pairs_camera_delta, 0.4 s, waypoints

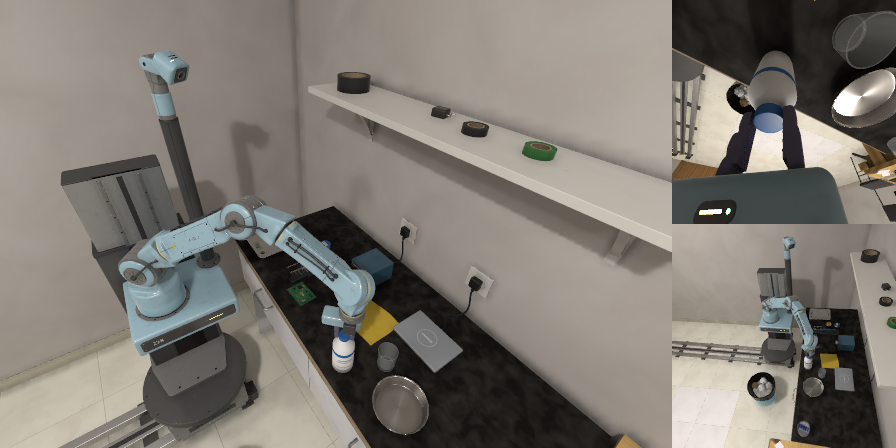R 40 311 885, -3 81 59, 98 14 -15, 31. Camera 919, 2 -81 -59

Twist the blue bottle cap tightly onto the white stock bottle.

position x=-7 y=+14 z=-1 rotation rx=-1.2 ry=+39.8 rz=+28.7 grip=-31
